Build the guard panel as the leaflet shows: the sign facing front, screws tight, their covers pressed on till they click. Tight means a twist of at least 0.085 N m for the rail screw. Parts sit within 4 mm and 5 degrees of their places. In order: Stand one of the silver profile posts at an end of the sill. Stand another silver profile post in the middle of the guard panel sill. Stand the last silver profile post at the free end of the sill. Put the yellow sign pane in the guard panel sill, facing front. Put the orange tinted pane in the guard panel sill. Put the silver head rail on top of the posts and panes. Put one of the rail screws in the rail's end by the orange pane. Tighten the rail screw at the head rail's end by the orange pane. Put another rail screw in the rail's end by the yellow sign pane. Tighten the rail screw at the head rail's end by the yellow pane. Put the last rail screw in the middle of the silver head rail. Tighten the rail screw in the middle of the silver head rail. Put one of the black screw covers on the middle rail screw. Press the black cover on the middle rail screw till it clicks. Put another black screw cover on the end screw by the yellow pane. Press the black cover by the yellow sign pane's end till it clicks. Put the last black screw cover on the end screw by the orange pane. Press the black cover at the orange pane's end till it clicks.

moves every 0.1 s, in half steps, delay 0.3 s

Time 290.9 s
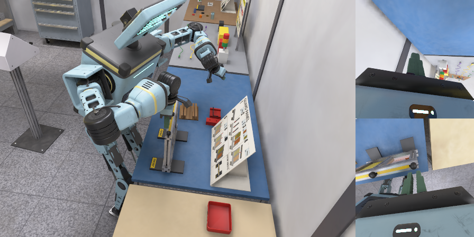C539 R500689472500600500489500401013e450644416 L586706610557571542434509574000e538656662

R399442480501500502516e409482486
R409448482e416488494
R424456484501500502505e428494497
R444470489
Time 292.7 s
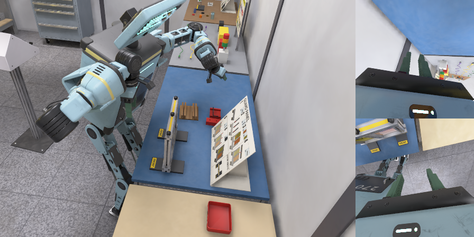C539 R466667465500600501489501401060e418639411 L586706610557571542434509574028e538656662

hold
hold
hold
hold
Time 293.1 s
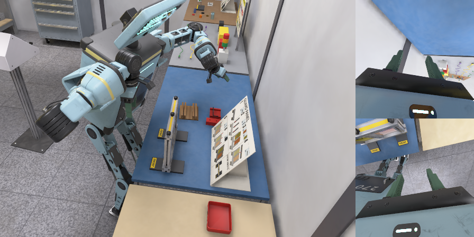C539 R466667465500600501489501401060e418639411 L586707610557571542434509574060e538656662

hold
hold
hold
hold
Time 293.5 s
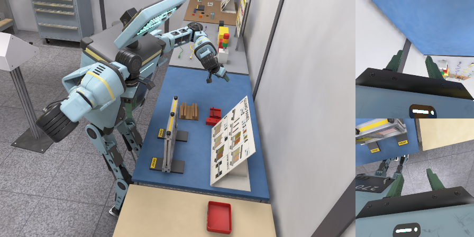C539 R466667465500600501489501401060e418639411 L586707610557571542434509574060e538656662

hold
hold
hold
hold
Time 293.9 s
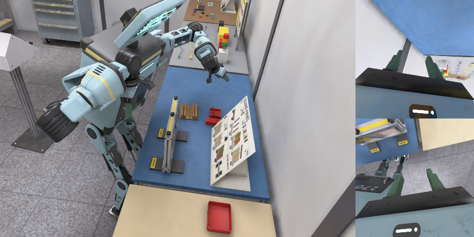C539 R466667465500600501489501401060e418639411 L586707610557571542434509574060e538656662

done
